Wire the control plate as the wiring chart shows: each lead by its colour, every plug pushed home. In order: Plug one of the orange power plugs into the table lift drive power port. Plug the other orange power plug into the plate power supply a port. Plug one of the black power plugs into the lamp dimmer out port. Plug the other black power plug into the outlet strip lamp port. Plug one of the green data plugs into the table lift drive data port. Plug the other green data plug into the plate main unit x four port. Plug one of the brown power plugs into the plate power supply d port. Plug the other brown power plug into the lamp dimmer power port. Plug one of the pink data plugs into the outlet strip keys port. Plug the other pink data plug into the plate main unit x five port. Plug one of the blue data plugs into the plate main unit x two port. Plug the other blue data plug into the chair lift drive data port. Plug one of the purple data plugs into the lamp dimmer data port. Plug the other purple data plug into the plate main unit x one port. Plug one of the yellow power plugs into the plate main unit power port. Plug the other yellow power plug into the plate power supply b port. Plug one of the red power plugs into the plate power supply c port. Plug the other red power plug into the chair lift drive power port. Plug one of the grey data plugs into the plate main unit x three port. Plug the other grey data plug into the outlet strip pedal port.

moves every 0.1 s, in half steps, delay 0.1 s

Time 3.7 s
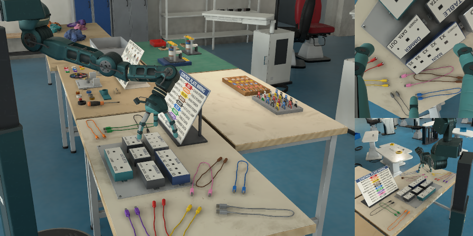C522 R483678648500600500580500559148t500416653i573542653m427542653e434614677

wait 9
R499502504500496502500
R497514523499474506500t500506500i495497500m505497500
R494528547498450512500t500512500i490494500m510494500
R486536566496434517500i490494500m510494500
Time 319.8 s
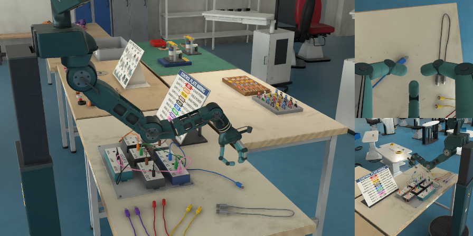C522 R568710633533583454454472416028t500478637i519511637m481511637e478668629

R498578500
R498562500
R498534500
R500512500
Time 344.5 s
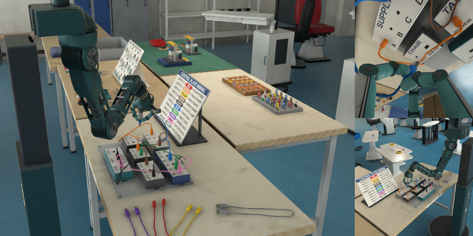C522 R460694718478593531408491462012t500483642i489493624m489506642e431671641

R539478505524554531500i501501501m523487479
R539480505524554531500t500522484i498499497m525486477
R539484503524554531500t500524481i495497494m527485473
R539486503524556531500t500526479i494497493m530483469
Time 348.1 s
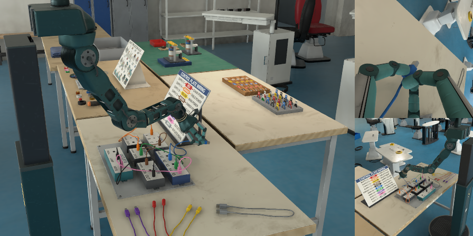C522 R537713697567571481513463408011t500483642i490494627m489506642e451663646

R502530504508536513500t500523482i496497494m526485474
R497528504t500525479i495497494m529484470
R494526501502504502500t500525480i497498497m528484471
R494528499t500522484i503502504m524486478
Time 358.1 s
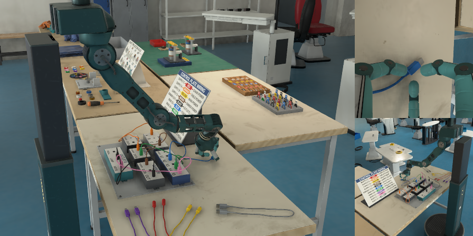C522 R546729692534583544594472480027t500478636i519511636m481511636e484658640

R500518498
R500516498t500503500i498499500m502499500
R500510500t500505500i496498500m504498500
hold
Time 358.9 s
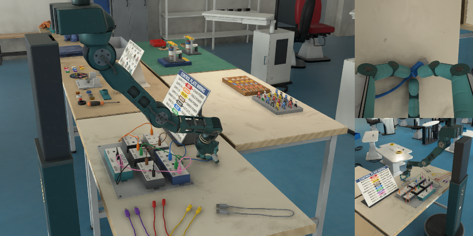C522 R546732692534583544594472480015t500484636i514508636m486508636e485657641

Rt500499500i501500500m504498500
Rm504498500
Rt500501499i498499499m501499499
R498506500t500504498i495497497m503498497
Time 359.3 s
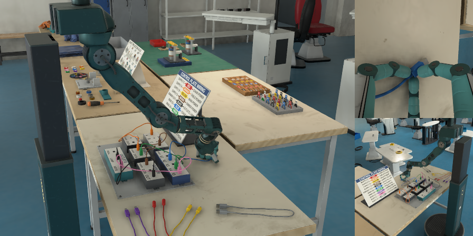C522 R546732692535583544594472480013t500485636i514508636m489506636e485657641

hold
Ri495497498
hold
R498508500i498499500
hold
R498510500
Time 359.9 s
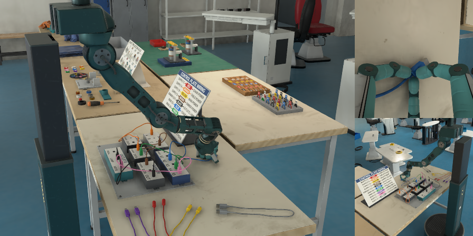C522 R546732692535583544594472480010t500486636i512507634m489506635e485657641

R498512500
R498514500
hold
hold
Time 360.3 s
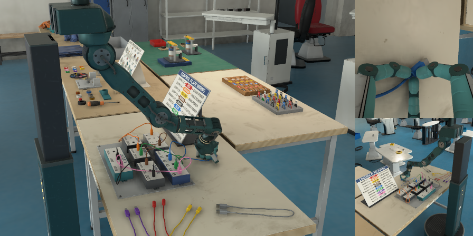C522 R546732692535583544594471480010t500486636i512507634m489506635e485656641

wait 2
R498506500
R498498500
R500484500
R500470500t500503498i498500501m502498499
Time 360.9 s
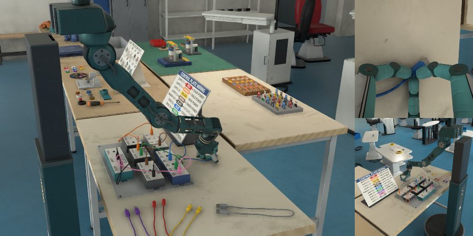C522 R546732692534583544594472480009t500487635i512507634m490506635e485657641

R498460500t500503498i497498499m502498499
R498460500
R500474500t500502500
Rm503498499
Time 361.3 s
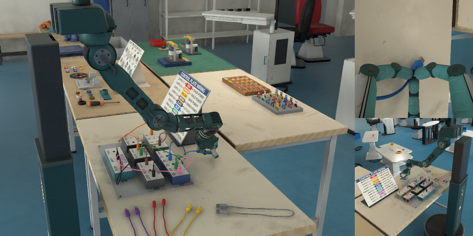C522 R546724692534583544594472480005t500488634i509505634m491505635e482659640

hold
Ri499499500
Rt500502499
R495486507500502500500t500503499m504498498
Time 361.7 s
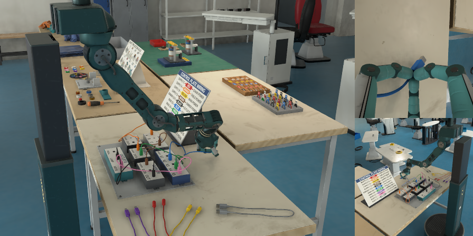C522 R546724692534583544594472480004t500489635i508504634m491505636e482659640

R486464516502506504500i499499500
R475440529505510505500
R465422539507514507500m505497497
R451408544507516507500t500503498i499499499
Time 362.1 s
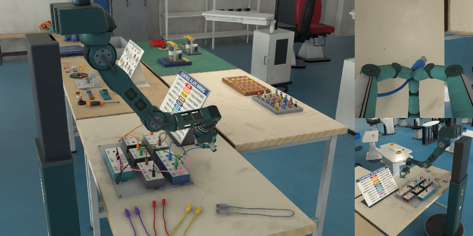C522 R543717695534583544593474476003t500489636i507504634m491505636e479661640

R440396548509516505500t500504498i498499499m506497496
R432394549509516505500t500505497i497498498m507496495
R424394550511516507500t500506496i496498497m508495494
R415398549511516509500t500507496i495497497m509495494
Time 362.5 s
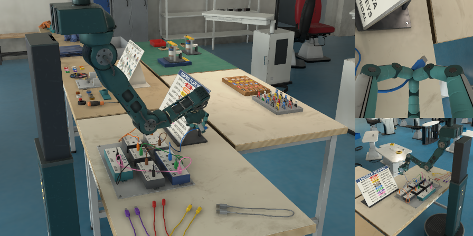C522 R531696705536582544591480463002t500489636i506503634m491505636e472665642

R407408546511518509500i494497496m510494493
R399420543509518511500t500508495i494496495m511494492
R386434539506516515500i493496495
R375454532500514518500
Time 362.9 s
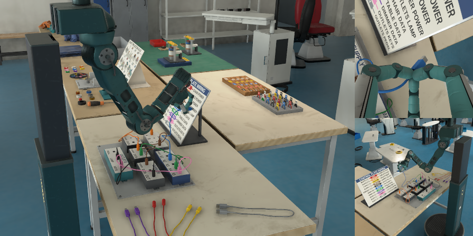C522 R512676715537581545586488451001t500490636i506503634m491505637e465667646

R368474527497512521500
R367496519493510523500
R366514511487506524500
R370534504483506522500
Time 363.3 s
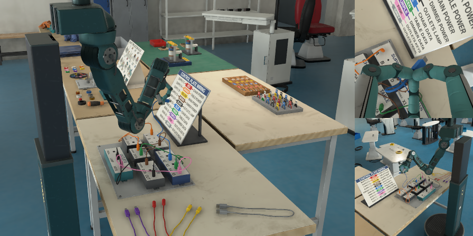C522 R485670720529587540582499443001t500490636i506503634m491505637e456668651

R375552500479504523500
R383570497477504523500
R392584491476504521500
R400594489476504519500
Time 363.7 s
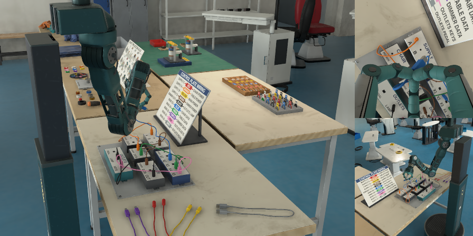C522 R458680720516595526580503440001t500490636i506503634m491505637e445671649

R408600488478502517500
R420598486480504515500
R432592486481504512500
R446578489485504508500
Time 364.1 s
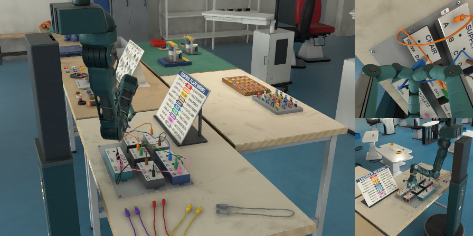C522 R438701717505599509578502437001t500490636i506503634m491505637e438673642

R461562491491504505500
R475548493495502505500
R492538497t500507495i495497496m510494493
R504526501t500506496i496498497m508495494
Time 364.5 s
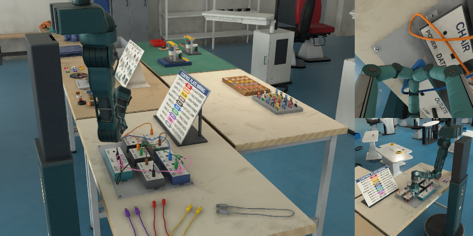C522 R429715714501600500576499435001t500490636i506503634m491505637e436674639

R513512504
R517498506
R519486508
R521480507
